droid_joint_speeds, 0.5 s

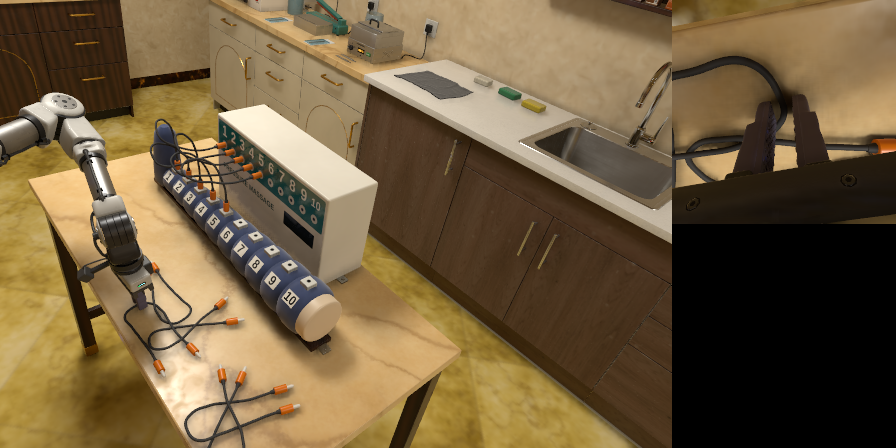R joints -42 88 112 138 -66 -79 -103, 533 -127 813, 10 2 -99, -6 100 1, 16. Torso joints 673. Base. Camera 281 -960 1687, 58 56 -59, 75 -64 13

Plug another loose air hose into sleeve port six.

[0.00, 0.00, 0.00, 0.00, 0.00, 0.00, 0.00, 1.00, 0.000, 0.000, 0.000, 0.000]
